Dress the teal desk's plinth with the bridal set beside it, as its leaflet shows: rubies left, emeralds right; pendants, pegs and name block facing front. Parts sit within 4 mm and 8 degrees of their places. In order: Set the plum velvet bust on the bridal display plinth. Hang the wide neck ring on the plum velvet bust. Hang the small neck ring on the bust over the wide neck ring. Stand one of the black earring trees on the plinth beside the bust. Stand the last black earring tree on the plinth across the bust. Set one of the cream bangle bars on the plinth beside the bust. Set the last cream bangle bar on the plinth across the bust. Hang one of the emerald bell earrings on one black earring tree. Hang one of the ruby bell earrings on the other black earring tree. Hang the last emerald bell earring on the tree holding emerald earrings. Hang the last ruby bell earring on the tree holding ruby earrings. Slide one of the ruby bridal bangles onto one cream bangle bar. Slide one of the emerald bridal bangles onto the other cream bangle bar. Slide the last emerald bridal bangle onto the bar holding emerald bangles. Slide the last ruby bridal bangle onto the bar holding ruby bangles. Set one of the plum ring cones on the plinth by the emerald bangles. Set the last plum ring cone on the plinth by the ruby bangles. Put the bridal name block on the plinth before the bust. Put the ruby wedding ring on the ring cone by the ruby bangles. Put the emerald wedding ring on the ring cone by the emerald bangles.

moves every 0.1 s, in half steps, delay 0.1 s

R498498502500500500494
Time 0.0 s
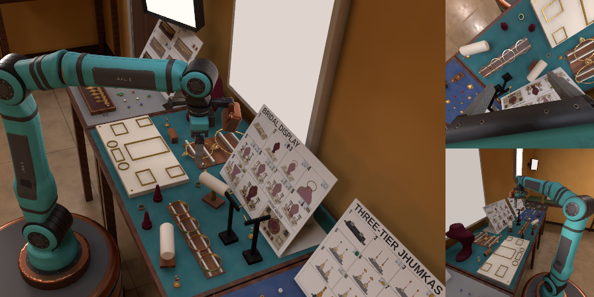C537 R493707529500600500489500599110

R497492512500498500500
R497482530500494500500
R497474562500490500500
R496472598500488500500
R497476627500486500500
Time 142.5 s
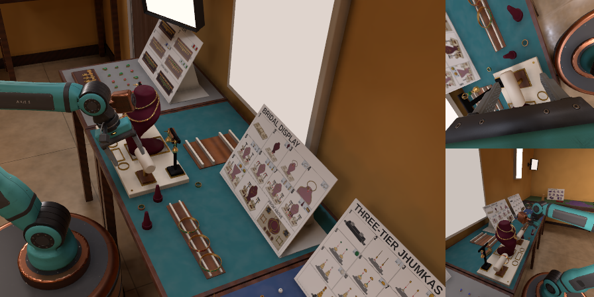C537 R440739554538593500410536476082

R546518452524496518500
R552520446527496520500
R558522443529496521500
R567526436534496525500
R575530430539496527500
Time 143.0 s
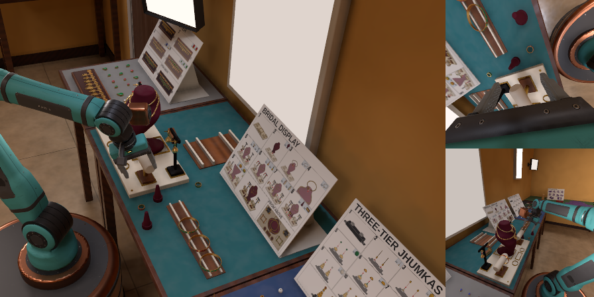C537 R452743542523595521406528480082

R585534427542496530500
R586536430545494530500
R589534434546494529500
R589536438545494529500
R590536441546494529500
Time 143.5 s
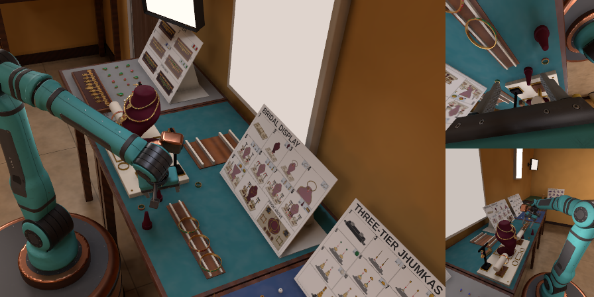C537 R471751527501585553402512483082

R588540446547494530500
R580538454542494526500
R561534470531496519500
R537522485520498510500
R515510496
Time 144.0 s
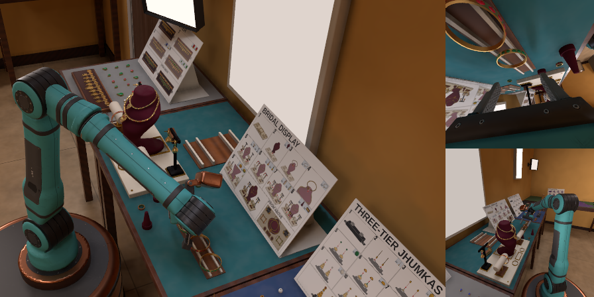C537 R488760518486565574402500481082

R504502500
hold
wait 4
R497496503
hold
hold
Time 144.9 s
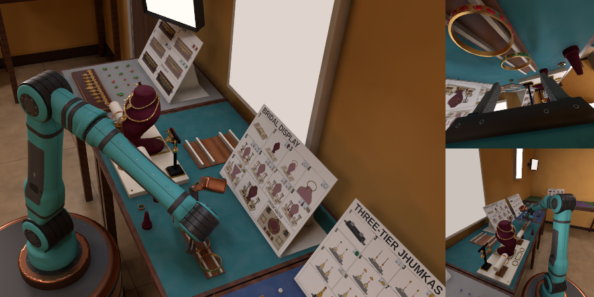C537 R488760517485564575402500481082

R498498504
hold
hold
R497512501
R499528502
R499544502
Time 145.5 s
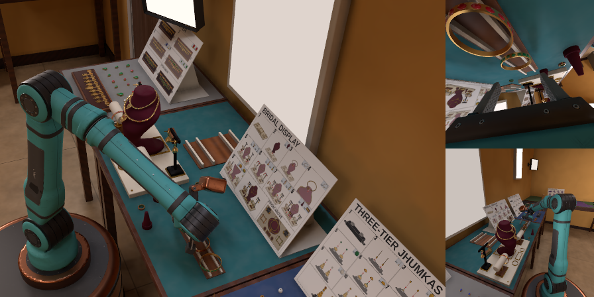C537 R488762518485564575402500481082

R499548502
R497540503
R497530503
hold
hold
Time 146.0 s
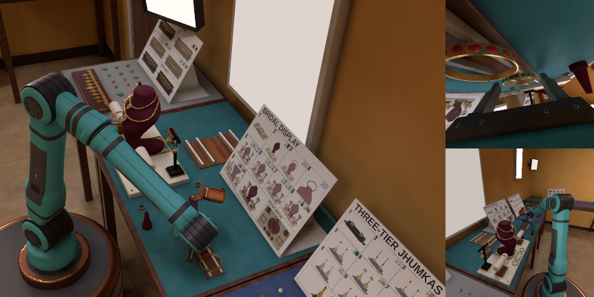C537 R488771518485564575402500481082

hold
R497498501500500500460
R497498501500500500460
R497498501500500500460
R499498502500500500490
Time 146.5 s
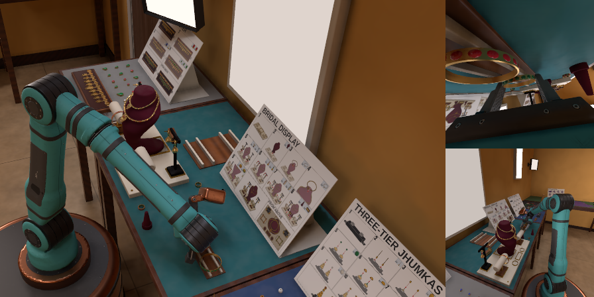C537 R488771518485564575402500481063

R499498502500500500490
R499498502500500500490
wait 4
R497484501
R495470502498500499500
R482454512494510499500
R465448524487522501500
R442448538478538501500
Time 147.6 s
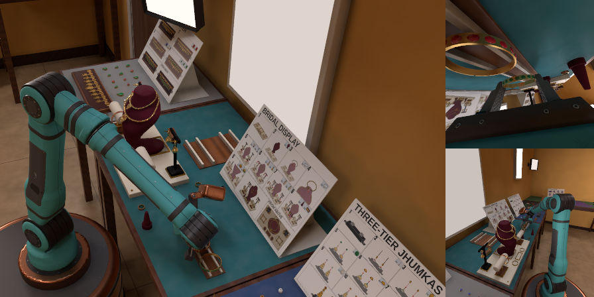C537 R487766519487565575401499484063

R426452546471550503500
R416458547466558505500
R413462544464562511500
R412468541464564515500
R412472536465566519500
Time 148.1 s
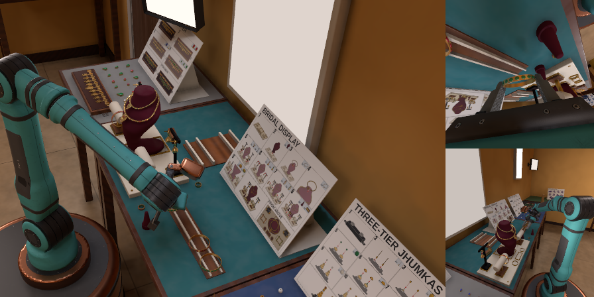C537 R471757528510581558403495524063

R411476535466566521500
R411478532469566525500
R411480532473566529500
R411482529476566531500
R412484531480566534500
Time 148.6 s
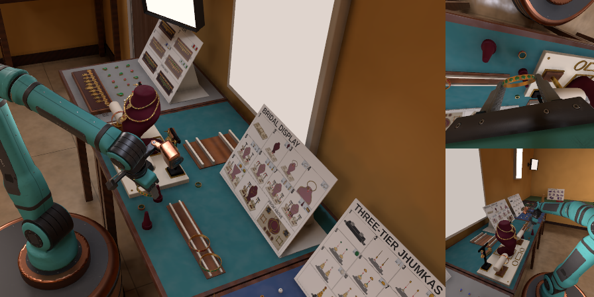C537 R451752536516594530429490570063

R412486531485566535500
R414486535490566539500
R415486536493566540500
R419486541497566540500
R421486546502566540500
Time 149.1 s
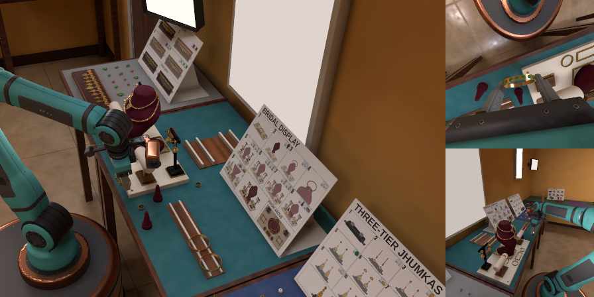C537 R432749543499599516476485596063

R426486550507566540500
R434486554511566540500
R443486561516566540500
R456486568520566537500
R474486576525566535500
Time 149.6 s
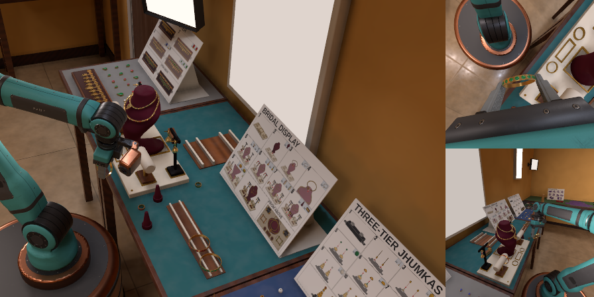C537 R417747555481594527531480593063

R497486580528566531500
R527486584532566529500
R557488586534566524500
R588494581531558519500
R609498576527548513500
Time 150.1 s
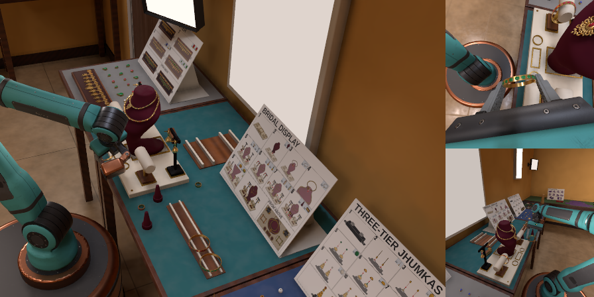C537 R421744573482581555576476560063

R610506559520532507500
R592516544
R563528526
R537536514
R516530507
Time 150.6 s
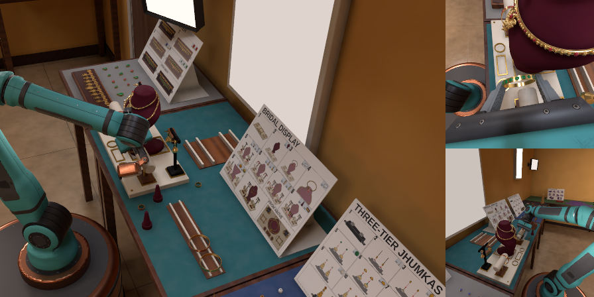C537 R440748583489575566587475543063

hold
hold
hold
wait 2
R500498498
hold
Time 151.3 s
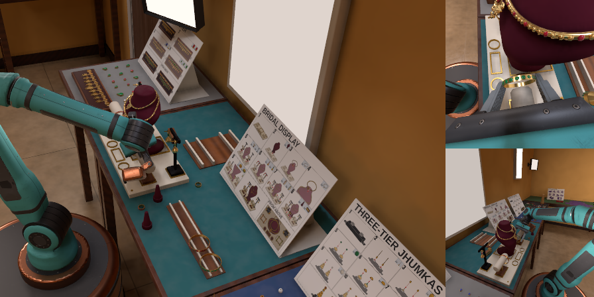C537 R441751584490574566587474543063

hold
R498500498
hold
hold
hold
R505498486
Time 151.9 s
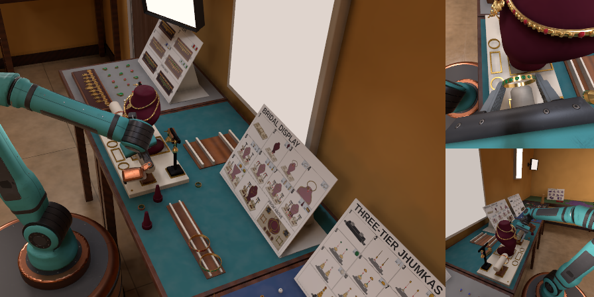C537 R442751584490574566587474543063

R512498469
R517498459502502502500
R517500461
R512506471
R507510484
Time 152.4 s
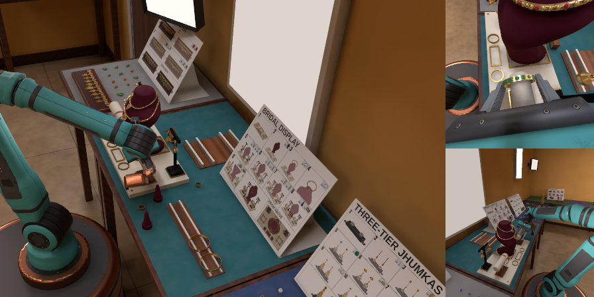C537 R445752577490574567587474542063

R501508492
R500504498
hold
hold
hold
R498498500500500500515
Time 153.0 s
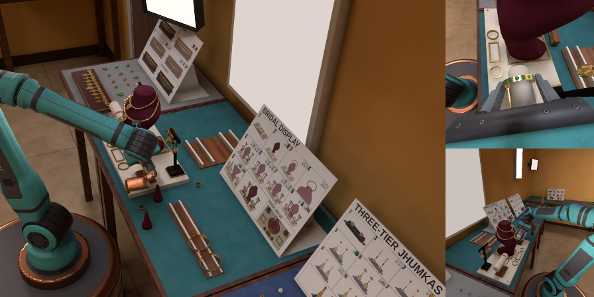C537 R445753576490574567587474542063

hold
hold
hold
hold
hold
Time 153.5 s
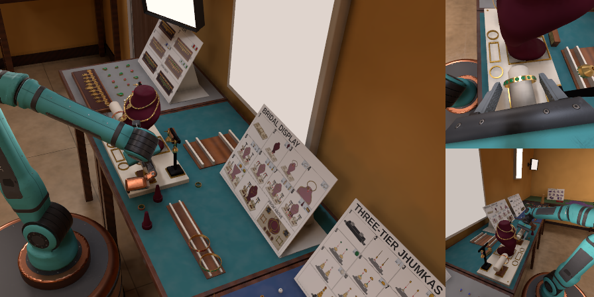C537 R445753576489574567587474542078

R499486488
R502474476
R507452455496500498500
R514440439488502495500
R530442414473504490500
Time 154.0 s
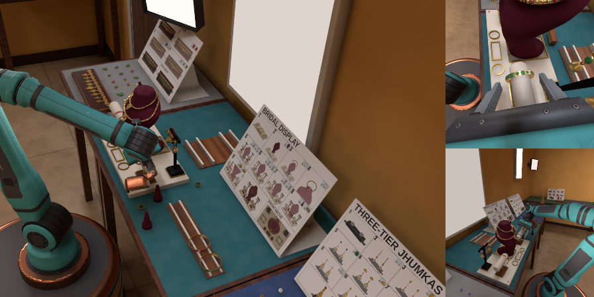C537 R447747569490575565587475542078

R550456394459506485500
R569478378448506482500
R579494372442508481504
R584508369442508480500
R587514370441508479500
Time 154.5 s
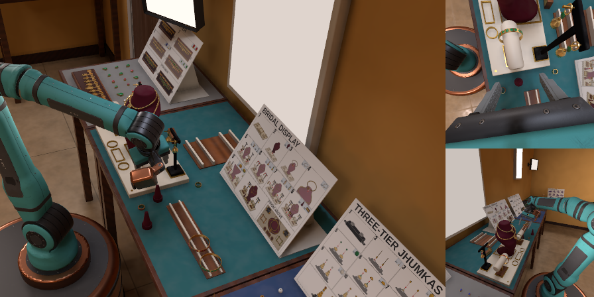C537 R461742544504594534586480546082

R588518369440508478500
R588520370439508479500
R588524372439508478500
R588526373439508477500
R589528374440508478500
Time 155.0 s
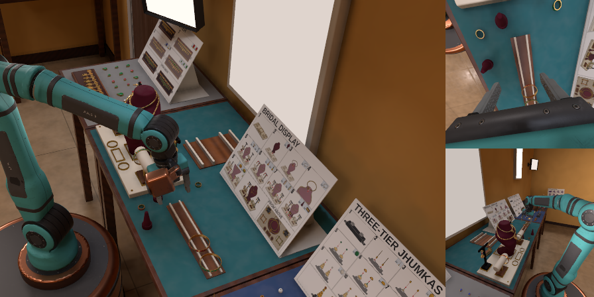C537 R481747515519598491587488548082

R587530376439510479500
R588532378439508479500
R586534382440508480500
R580536392444506480500
R571538406446506482500
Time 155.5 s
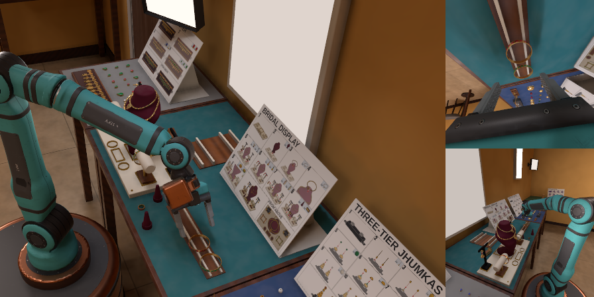C537 R500754488530581449589497546082

R551536432457504483500
R531530458466504487500
R513516482
R504506495490500497500
hold
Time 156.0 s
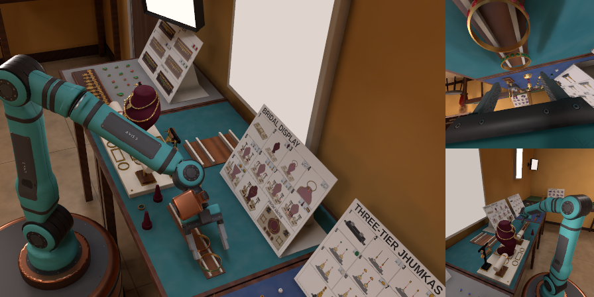C537 R507760479534565432590500544082

hold
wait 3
R496496502
hold
hold
R497498500
